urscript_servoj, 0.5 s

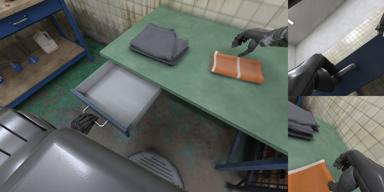R joints 91 23 -94 44 117 -38 -33, 736 -142 917, 18 16 -97, 74 62 24, 40, tips 15 19 124, 21 74 125, 4 74 125, -12 75 121, -28 77 109. L joints -4 64 -86 84 -112 -114 158, 193 372 740, 96 -18 -21, -20 3 -98, 0, tips 16 -40 123, 22 -49 125, 7 -44 122, -12 -46 121, -27 -54 109. Torso joints 251. Base. Head 26 54. Camera 96 32 1325, 46 25 -85, 43 -90 -3
servoj([1.5920, 0.4093, -1.6327, 0.7627, 2.0415, -0.6614, -0.5796]) # right
rq_move(148) # right
set_thumb([0.015, 0.019, 0.124]) # right
set_index([0.021, 0.074, 0.125]) # right
set_middle([0.004, 0.074, 0.125]) # right
set_ring([-0.012, 0.075, 0.121]) # right
set_little([-0.028, 0.077, 0.109]) # right
servoj([-0.0741, 1.1185, -1.5032, 1.4665, -1.9624, -1.9925, 2.7525]) # left
rq_move(255) # left
set_thumb([0.016, -0.040, 0.123]) # left
set_index([0.022, -0.049, 0.125]) # left
set_middle([0.007, -0.044, 0.122]) # left
set_ring([-0.012, -0.046, 0.121]) # left
set_little([-0.027, -0.054, 0.109]) # left
set_torso([0.251])
set_base([0.000, 0.000, 0.0000])
set_head([0.4492, 0.9482])

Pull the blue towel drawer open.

servoj([1.5988, 0.4149, -1.6371, 0.7756, 2.0373, -0.6591, -0.5690]) # right
set_thumb([0.015, 0.018, 0.124]) # right
set_little([-0.028, 0.076, 0.109]) # right
servoj([-0.1741, 1.1228, -1.4254, 1.4582, -1.9942, -2.0180, 2.7708]) # left
set_thumb([0.014, -0.072, 0.106]) # left
set_index([0.019, -0.029, 0.115]) # left
set_middle([0.005, -0.040, 0.119]) # left
set_ring([-0.012, -0.045, 0.121]) # left
set_little([-0.026, -0.047, 0.107]) # left
set_torso([0.250])
set_base([0.000, 0.000, -0.0001])
